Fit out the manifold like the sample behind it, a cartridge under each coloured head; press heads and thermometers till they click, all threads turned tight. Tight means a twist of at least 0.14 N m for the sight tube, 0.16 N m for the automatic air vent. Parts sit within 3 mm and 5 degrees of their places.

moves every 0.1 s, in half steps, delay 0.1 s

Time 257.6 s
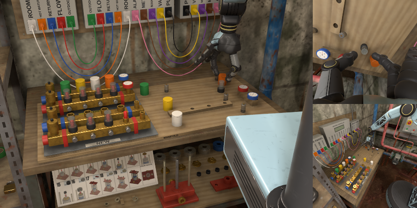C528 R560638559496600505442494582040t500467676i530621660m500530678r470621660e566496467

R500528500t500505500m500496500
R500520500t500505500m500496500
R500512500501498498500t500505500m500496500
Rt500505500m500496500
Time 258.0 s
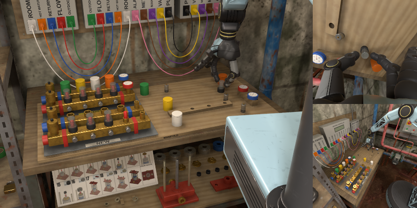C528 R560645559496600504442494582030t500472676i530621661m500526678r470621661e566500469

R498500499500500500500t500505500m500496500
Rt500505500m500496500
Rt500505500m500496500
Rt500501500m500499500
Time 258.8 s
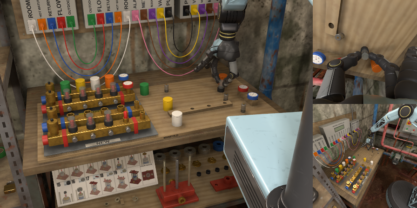C528 R560645559497600505442495581016t500480676i530619662m500519677r470619662e565500469

Rt500522491i500492506m500468485r500492506
Rt500521491i500507494r500507494
hold
hold
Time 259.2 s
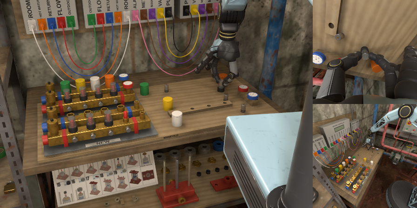C528 R560645559497600505442495581015t500481675i530616664m500519677r470616664e565500469

Ri500508493r500508493
hold
hold
hold
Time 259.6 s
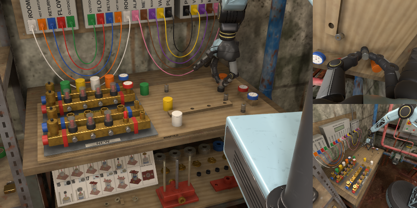C528 R560645559497600505442495581015t500481675i530626655m500519677r470626656e565500469

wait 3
R497492497500496500500
R489478489500486500500
R470450473500466500500
R449426456498444499500
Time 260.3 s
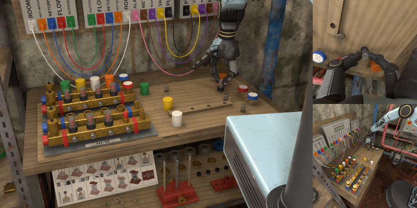C528 R560644559497600504440495580015t500481675i530626655m500519677r470626656e565498468

R427410439498420499500
R410412428500402500500
R402432420500392500500
R399456417498390499500
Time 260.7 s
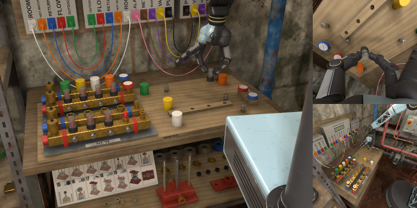C528 R544626546495600503406494532015t500481675i530626655m500519677r470626655e567481458

R399480417496390499500e492472477
R399494417498390499500e488484487
R399502417498390499500e488492491
R401502418498390499500e487498495
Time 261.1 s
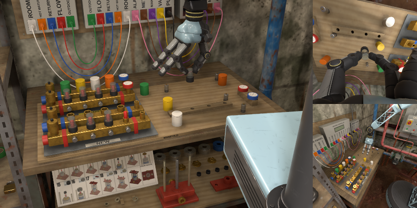C528 R522620527496600498413495451015t500481675i530626655m500519677r470626655e566473452

R399500417497390501500e484502496
R399500417497390501500
R401500420498392499500
R401500418498392499500
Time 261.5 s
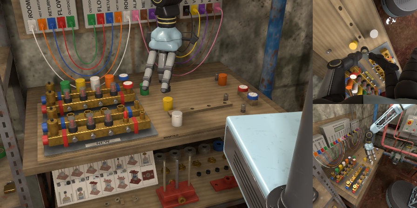C528 R501620509499600495479495402015t500481675i530626655m500519677r470626655e562473451

R401500418499394502500
R406500422499398502500
R421500434499414502500
R439502448498432499500
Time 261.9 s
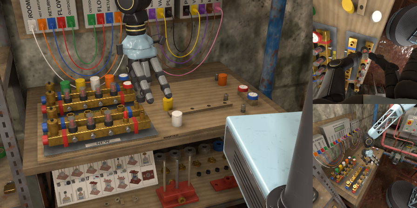C528 R480620491503600496557495418015t500481675i530626655m500519677r470626655e556476451

R463506468500458500500
R482512484499482502500
R494510493499494502500
hold
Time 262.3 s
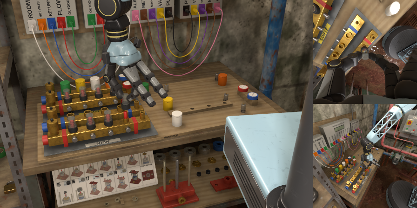C528 R470621483504600497582495443015t500481675i530626655m500519677r470626655e551479452

hold
hold
R500500500500500500500
R500500500
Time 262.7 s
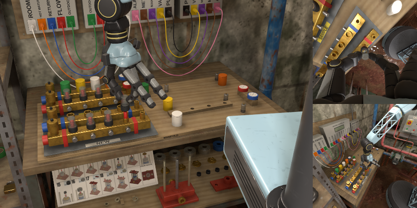C528 R470622483504600497582495444015t500481675i530626655m500519677r470626655e551480452

hold
R500502500
R499506502
R499508502501500498500
R500510500
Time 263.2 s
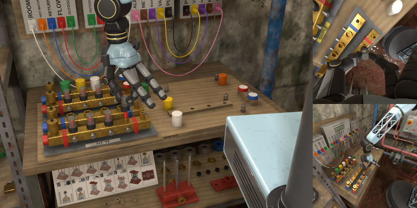C528 R470623483504600497583495444015t500481675i530626655m500519677r470626655e551480452

R500510500
R502510501
R502510501
R503512499
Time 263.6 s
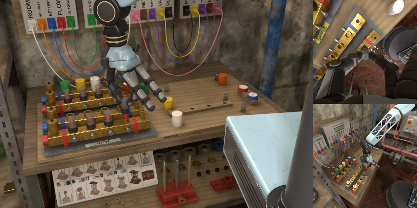C528 R470625483505600497582494444015t500481675i530626655m500519677r470626655e550482453

R500512500
R500510500
R500510500
R503510499
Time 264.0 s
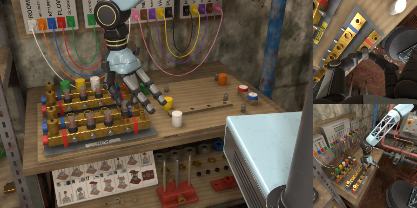C528 R470627483505600497582495444015t500481675i530626655m500519677r470626655e549483454

R502510501
R500510500
R498510499
R500510500
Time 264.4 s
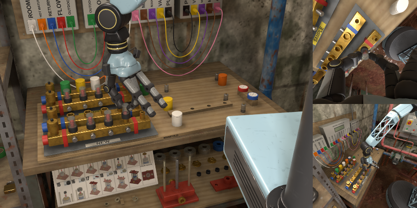C528 R470630483505600497582494444015t500481675i530626655m500519677r470626655e548484454

R500510500
R500510500
hold
R500500500
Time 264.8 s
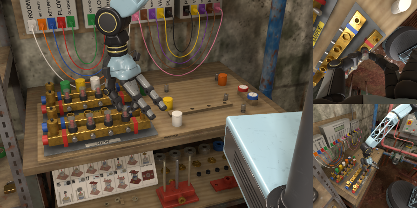C528 R470632483505600497582494444015t500481675i530626655m500519677r470626655e548486455

hold
hold
R502500501
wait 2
R502502501499522502500
R504502501499550502500
R504502500500574500500
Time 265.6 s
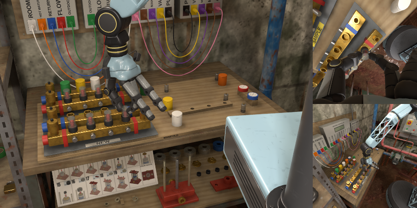C528 R470632483504600497579495438015t500481675i530626655m500519677r470626655e548485455

R504502500500594500500
R504502500500602500500
R504502500500604500500
R505502498500604500500
